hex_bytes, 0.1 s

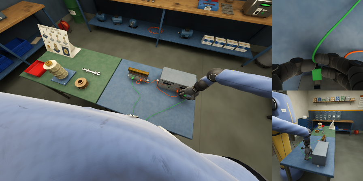R 461 825 340, -6 100 2, -91 -6 41, 2, tips 0 -15 158, 15 2 159, -15 17 161. Base. Camera 865, -1 89 45, 100 1 0

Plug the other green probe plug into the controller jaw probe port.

7E88067FF801801814FFF800800800800800800800800800800800800
